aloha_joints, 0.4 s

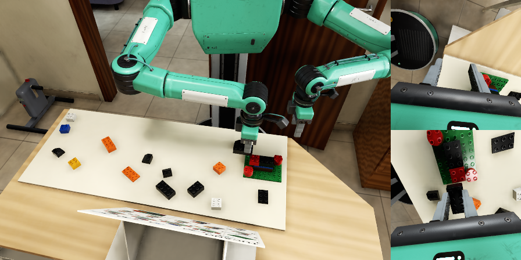R joints 85 14 -93 93 -95 86 1, 552 30 112, -1 0 -100, 98 -20 -1, 25. L joints 69 52 -79 126 75 -92 -21, 453 209 91, 1 0 -100, 100 -5 1, 52. Torso joints 662. Base. Camera 1188 -89 877, -68 -5 -73, -3 100 -5
[1.201, 0.913, -1.387, 2.198, 1.310, -1.604, -0.361, 0.47, 1.486, 0.252, -1.618, 1.631, -1.652, 1.509, 0.013, 0.22, 0.662, 0.000, 0.000, 0.000]

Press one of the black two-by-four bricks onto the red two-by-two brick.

[1.200, 0.912, -1.388, 2.198, 1.310, -1.604, -0.360, 0.47, 1.473, 0.142, -1.622, 1.495, -1.667, 1.496, -0.029, 0.00, 0.662, 0.000, 0.000, 0.000]
